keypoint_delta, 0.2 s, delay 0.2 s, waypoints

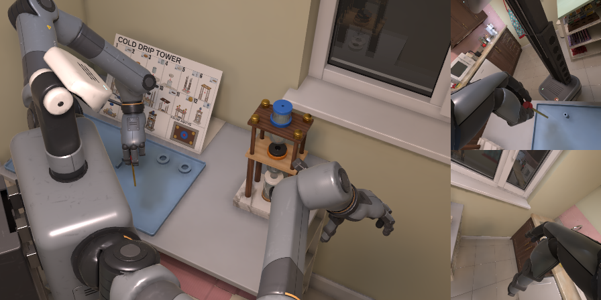R 284 980 733, 0 100 0, 92 0 40, 96, tips 17 -13 122, 29 106 123, 6 107 125, -18 107 121. L -228 1294 1204, 0 100 1, -14 -1 99, 12, tips 17 -32 123, 25 -61 124, 6 -59 124, -13 -41 57. Base. Camera 2315, 2 72 69, 100 -3 0

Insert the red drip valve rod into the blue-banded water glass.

R500500500 L558421507501501486500500509t502488496i499507498m500504499r500500500 B500500500
